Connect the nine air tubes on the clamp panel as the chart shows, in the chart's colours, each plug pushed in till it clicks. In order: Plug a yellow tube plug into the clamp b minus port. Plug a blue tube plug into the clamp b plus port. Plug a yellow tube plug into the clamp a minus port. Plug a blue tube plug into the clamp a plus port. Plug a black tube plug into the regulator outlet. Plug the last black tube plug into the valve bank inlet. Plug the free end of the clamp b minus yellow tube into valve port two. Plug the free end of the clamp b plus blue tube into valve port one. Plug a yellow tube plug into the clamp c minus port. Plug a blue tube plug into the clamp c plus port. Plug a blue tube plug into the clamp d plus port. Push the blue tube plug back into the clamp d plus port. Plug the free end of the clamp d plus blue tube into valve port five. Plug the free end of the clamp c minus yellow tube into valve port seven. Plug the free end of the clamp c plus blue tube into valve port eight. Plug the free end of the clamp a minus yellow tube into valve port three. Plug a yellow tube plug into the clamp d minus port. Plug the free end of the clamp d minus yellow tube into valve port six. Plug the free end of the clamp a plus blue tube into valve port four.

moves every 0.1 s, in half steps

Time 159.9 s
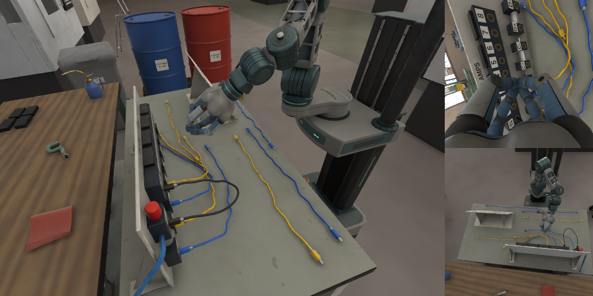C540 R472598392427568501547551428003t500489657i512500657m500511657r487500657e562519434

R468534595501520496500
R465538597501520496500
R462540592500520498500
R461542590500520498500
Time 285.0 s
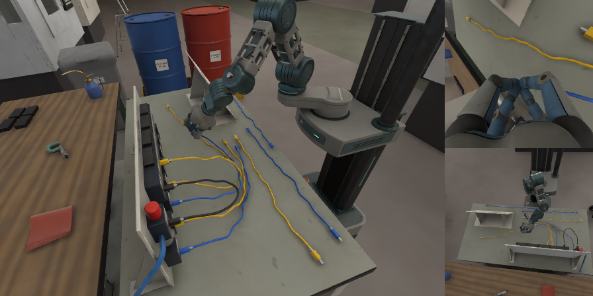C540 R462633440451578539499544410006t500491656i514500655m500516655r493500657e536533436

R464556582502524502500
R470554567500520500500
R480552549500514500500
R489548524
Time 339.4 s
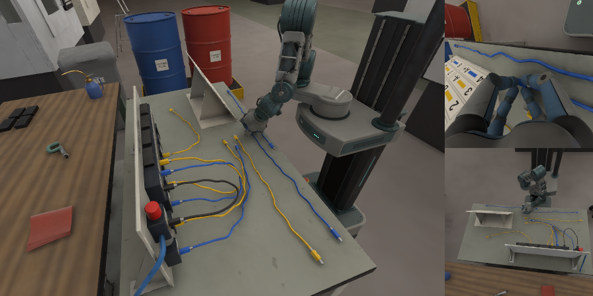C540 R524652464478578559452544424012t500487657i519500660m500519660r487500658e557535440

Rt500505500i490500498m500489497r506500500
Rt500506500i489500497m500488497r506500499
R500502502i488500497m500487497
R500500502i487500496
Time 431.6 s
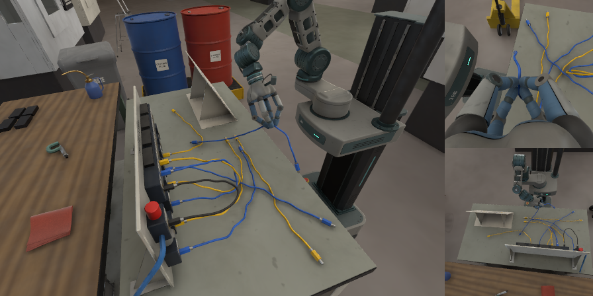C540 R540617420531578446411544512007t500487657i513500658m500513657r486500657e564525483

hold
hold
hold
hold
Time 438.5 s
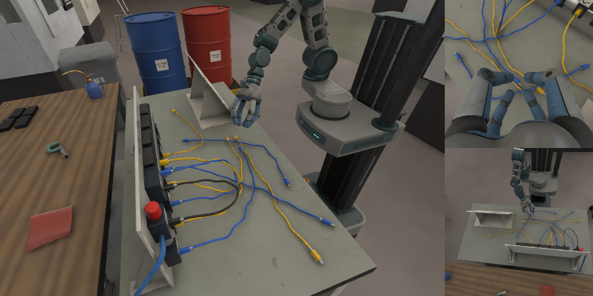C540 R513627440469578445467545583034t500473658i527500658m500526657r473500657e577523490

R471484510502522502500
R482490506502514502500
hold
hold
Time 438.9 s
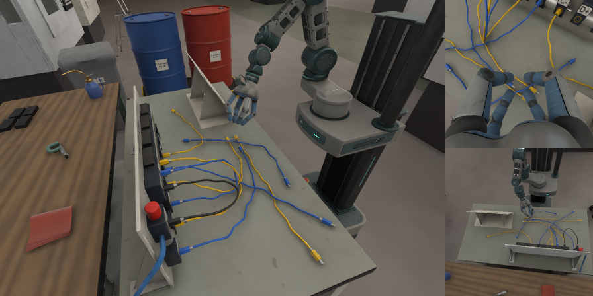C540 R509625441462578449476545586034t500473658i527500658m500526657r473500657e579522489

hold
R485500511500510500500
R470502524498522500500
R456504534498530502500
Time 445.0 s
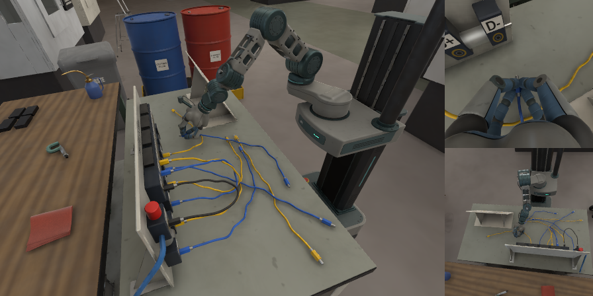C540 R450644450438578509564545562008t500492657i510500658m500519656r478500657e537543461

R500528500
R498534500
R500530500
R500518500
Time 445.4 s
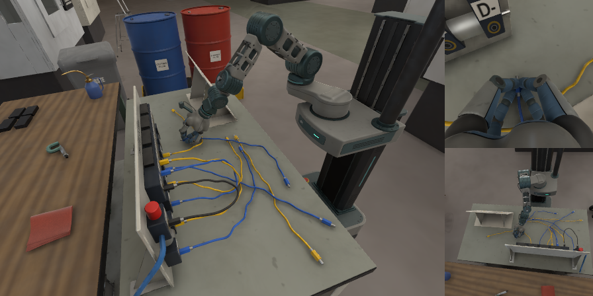C540 R450651450438578509564544562008t500492657i510500658m500519656r478500657e535546459

hold
hold
hold
Rt500506496i489500494m500492497r509500496
Rt500496499i500500497m500498499r504500498
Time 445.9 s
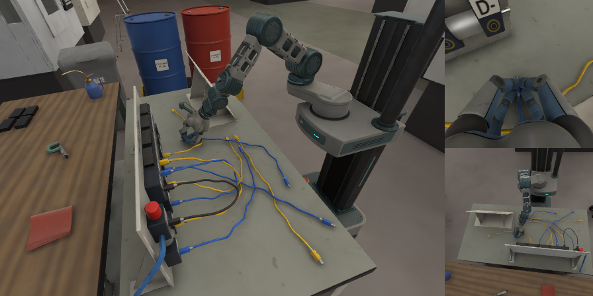C540 R450651450438578509564544562008t500492657i510500658m500519656r478500657e534546459

Rt500486500i512500499m500505501r498500500
Rt500485500i515500500m500507501r496500500
Rt500487501i513500501m500507501r496500501
Rm500504501
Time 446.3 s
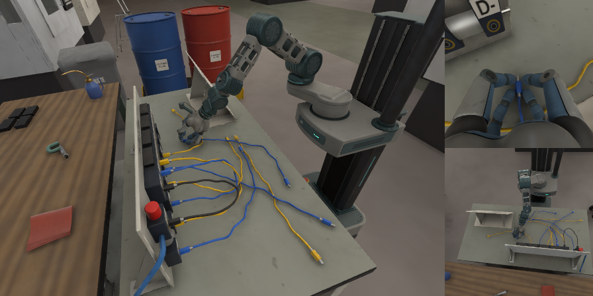C540 R450651450438578509564544562030t500476657i523500657m500525657r475500657e534546459

Rm500501500r499500500
hold
R502488500
R502468500
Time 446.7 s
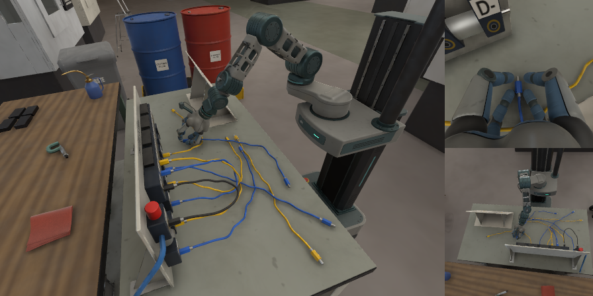C540 R450650450438578509564544562034t500473658i526500657m500526657r474500657e535546459

R510456502500496500500
R523456505500488500500
R541464511500480502500
R554472513499474504500
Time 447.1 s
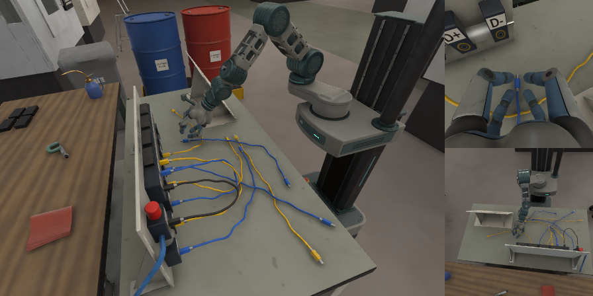C540 R453642450437577506560545566034t500473658i526500657m500526657r474500657e542539465

R561480513499472504500
R561482513499470504500
R555484512499474504500
R543486511500480502500
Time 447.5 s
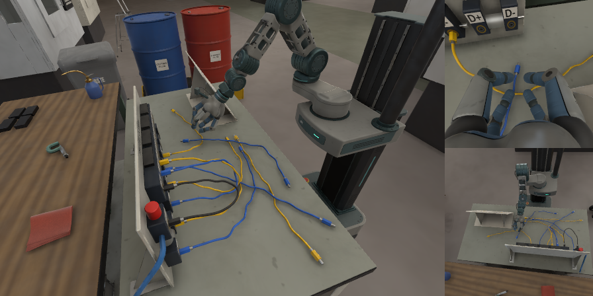C540 R467637453434575491543547577034t500473658i526500657m500526657r474500657e553532473

R529492506500486500500
R516496503500490500500
R508498502
hold
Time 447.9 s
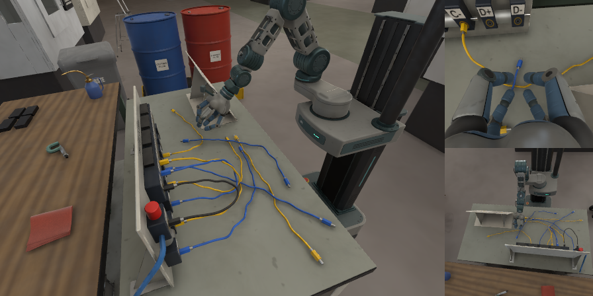C540 R472636454435574486536547580034t500473658i526500657m500526657r474500657e556531477

R502500500
hold
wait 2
R477508495500508498500
R451516488500520498500e461524469
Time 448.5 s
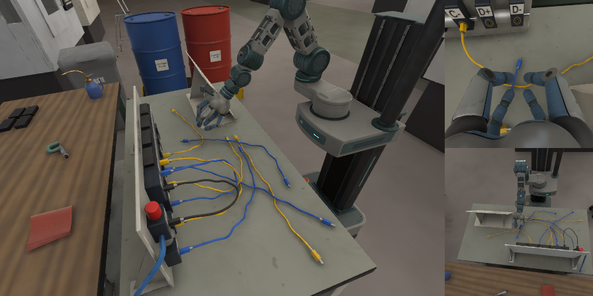C540 R470636454435575487538547580034t500473658i526500657m500526657r474500657e555531476

R432524482501528496500e450536457
R430526481501530496500
R432528484501530496500
R440532485501526496500
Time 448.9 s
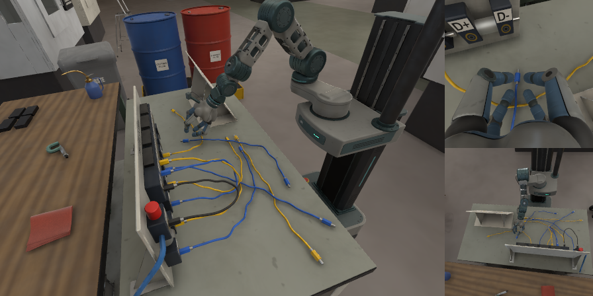C540 R456642450436577500555545570034t500473658i526500657m500526657r474500657e543539466

R457536491500516498500
R476538497500508500500
R490534500
R498526502
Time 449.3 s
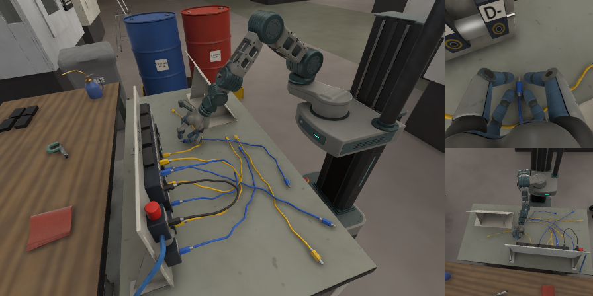C540 R450650449438578506561544565034t500473658i526500657m500526657r474500657e535545461

R500514500
hold
hold
hold
R500500500t500505500i495500500m500496500r504500500
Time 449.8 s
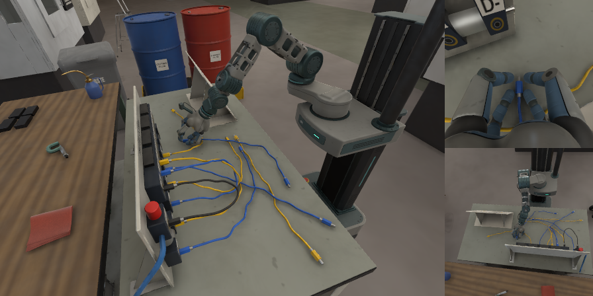C540 R450652449437578505561545566034t500474658i526500657m500526657r474500657e535547461

R500502500
R500504500t500506500i495500500m500496500r504500500
Rt500506500i495500500m500496500r504500500
R500502500t500506500i495500500m500501500r499500500
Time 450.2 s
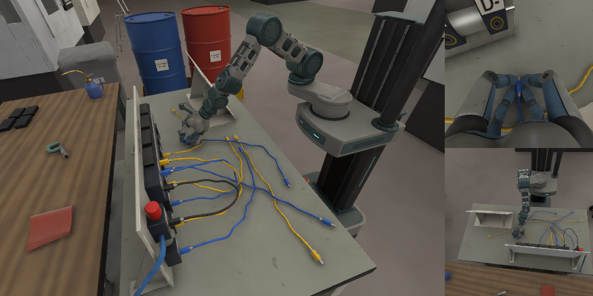C540 R450652449437578505561545566022t500482658i520500657m500522658r478500657e534547461

Rt500506500i495500500m500501500
Rt500506500i495500500
Rt500506499i495500500
R500500500t500506499i495500500
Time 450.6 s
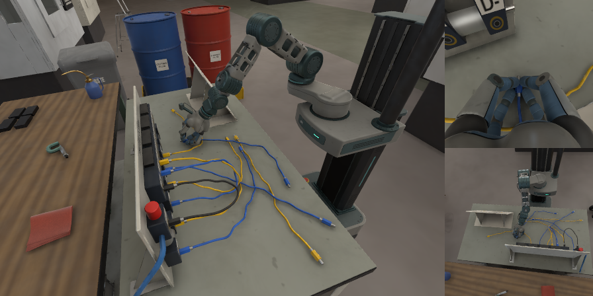C540 R450652449437578505561545566015t500489657i514500658m500523657r477500657e534547461

Rt500505500i495500500
Rt500505500i495500500
Ri494500499
R500498500t500502499i496500498m500499500
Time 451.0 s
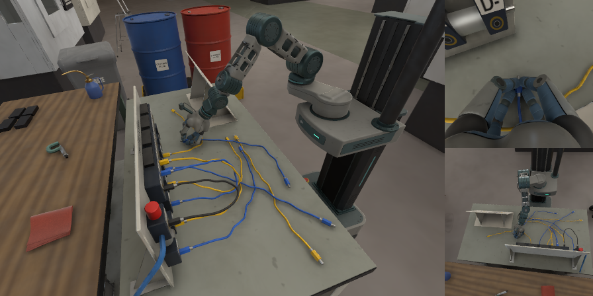C540 R450652449437578505561545566013t500491659i512500659m500523657r477500657e534547461

R500496500t500505497i492500495m500495498r505500498
R500494500t500509494i486500492m500489495r511500495
R500488500t500512493i481500489m500484492r516500493
R500480500
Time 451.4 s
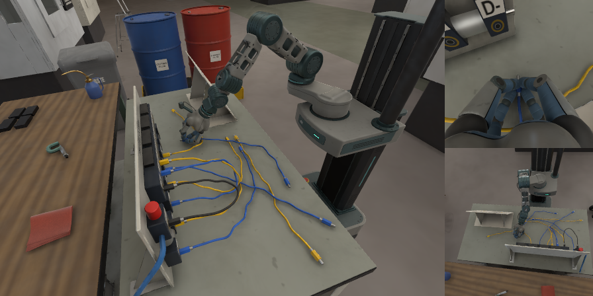C540 R450650449437578505561545566007t500493657i511500658m500519656r480500656e535546461

R500474500i483500490m500487494r513500494
R500470500t500508496i487500493m500494497r506500497
R500470500t500509495i486500492m500499500r502500499
R500482500t500501500i494500499m500506505r496500504
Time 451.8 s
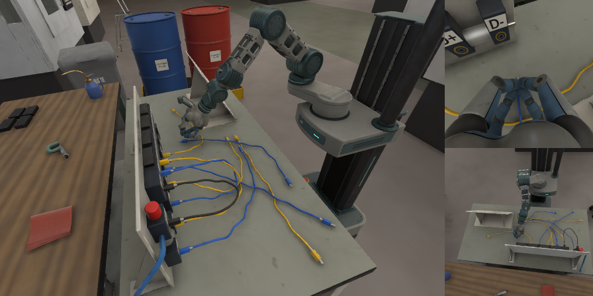C540 R450645449437578505561545566000t500493657i511500658m500511652r486500653e537543462

R500494500m500506505
Rt500502500i494500499m500504504r498500503
Rm500499502r502500501
Rm500497501r504500501
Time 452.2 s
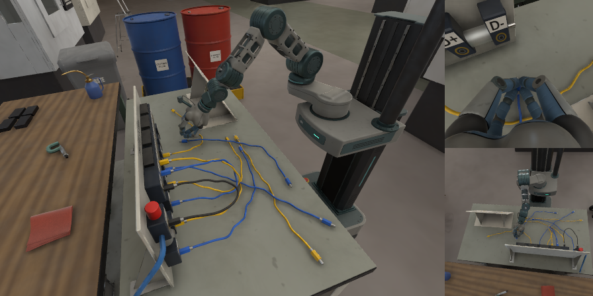C540 R450644449437578505561545566005t500491659i512500660m500515657r484500657e538542463

Rm500496500r504500500
Rm500495500r505500500
R502498500500498500500m500495500r506500499
R504494499500496500500m500495500
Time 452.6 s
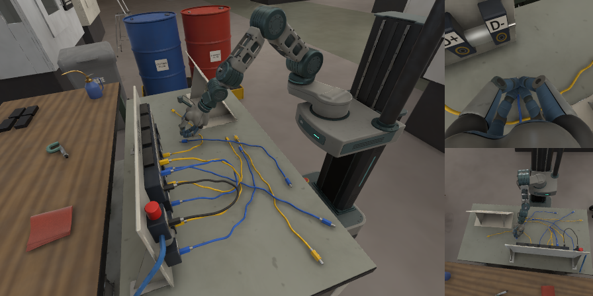C540 R450644450437578505560544566001t500491659i512500660m500511658r487500658e538542463

R505490497500496500500m500494499r507500499
R505490495500496500500m500494499r507500499
R505492497500496500500t500504498i493500497m500496498r505500498
Rt500511494i482500491m500486492r514500492
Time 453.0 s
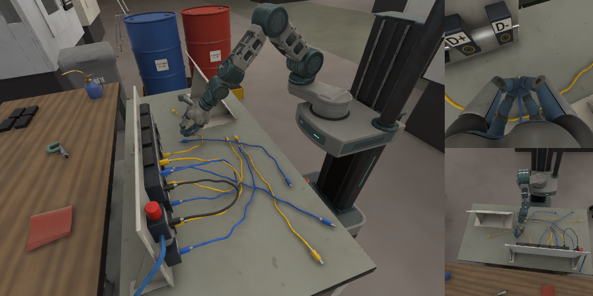C540 R451642449437578503558545568000t500491659i512500660m500510659r487500660e539541464

Rt500518489i471500482m500476484r525500484
Rt500528481i457500467m500462470r539500470
Rt500528480i457500465m500462469r539500468
hold
Rr538500469
R504500501t500526481i458500466m500464470r538500470
R520494500500498500500t500516487i470500477m500475480r527500480
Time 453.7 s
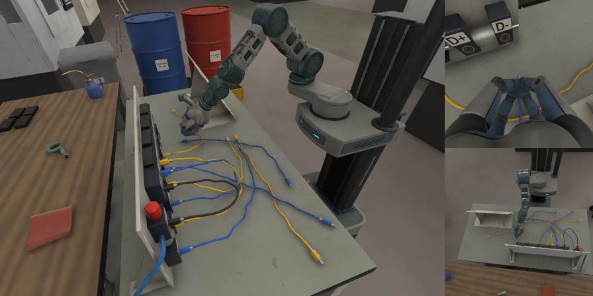C540 R451642449437578503558545568000t500493658i510500660m500508657r489500658e540540464

R538488502500496502500t500494498i495500492m500498494r504500493
R551484502499496504500t500488499i514500498m500516500r487500499
R553484503501496504500t500482501i515500499m500518501r485500500
R553486501501496504500
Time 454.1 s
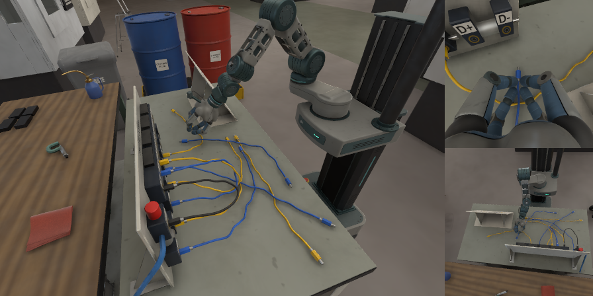C540 R461639449435576501555546570019t500481656i520500657m500519656r480500656e547536466

R553486501500496502500r493500501
R545488501500496502500
R534490503500496502500
R520494500
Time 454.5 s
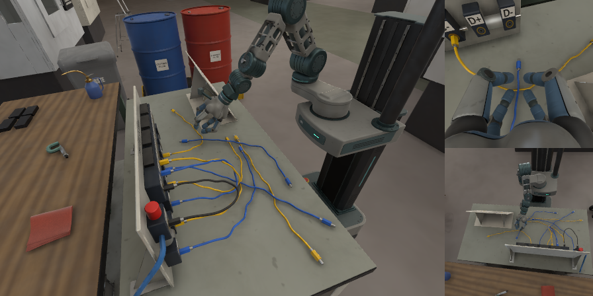C540 R470636449433575499552547571034t500474657i526500657m500526657r474500657e554532468

R512498501
R506500501
hold
hold
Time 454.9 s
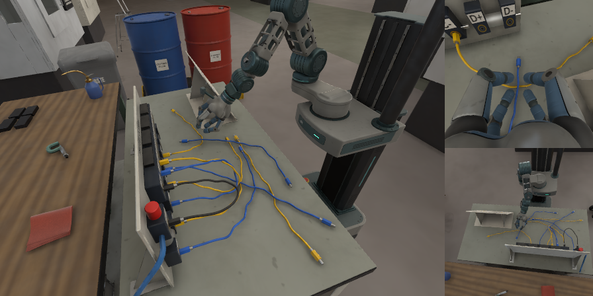C540 R472636450433575499552547571034t500474657i526500657m500526657r474500657e556531468

R500500498
hold
hold
hold
R474508499
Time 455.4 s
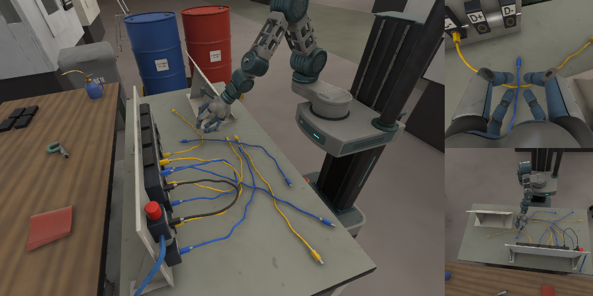C540 R472636449433575499552547571034t500474657i526500657m500526657r474500657e556531468

R447516499500502498500e463526492
R425524498501506494500e447534491
R421526498501506494500
R429528497499504496500
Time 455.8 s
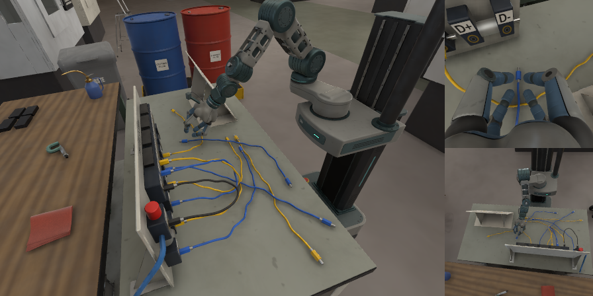C540 R456641449436577502556545570034t500473657i526500657m500526657r474500657e545538466

R443532498498502498500
R463534500500502498500
R480536500
R490532498
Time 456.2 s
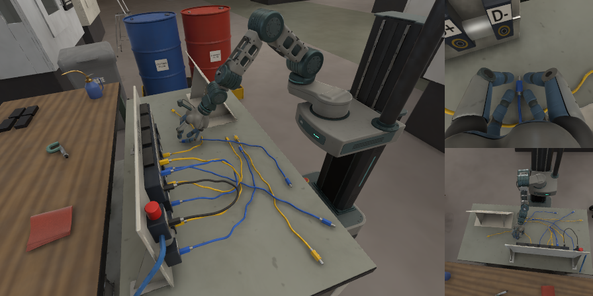C540 R449649449438578502557544569034t500473657i526500657m500526657r474500657e536544463

R498524500
R500512500
hold
hold
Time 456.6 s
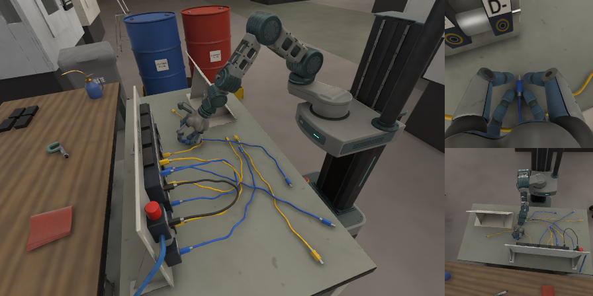C540 R449651449437578502557544569034t500473657i526500657m500526657r474500657e534546462

hold
Rt500505500i495500500m500496500r504500500
hold
Rt500505500m500496500r504500500
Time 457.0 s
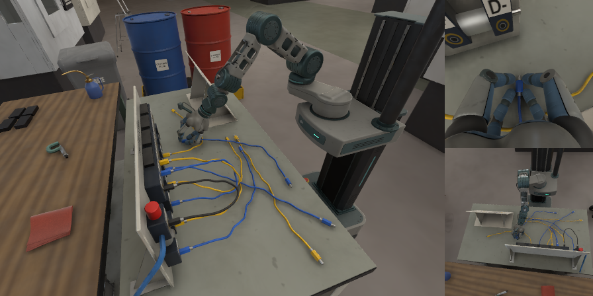C540 R449651449437578502557544569027t500478657i522500657m500523657r477500657e534546462

Rt500505500i495500500m500496500r504500500
Rt500505500i495500500m500496500r504500500
Rt500505500i495500500m500496500r504500500
Rt500505500i495500500m500495500r504500500
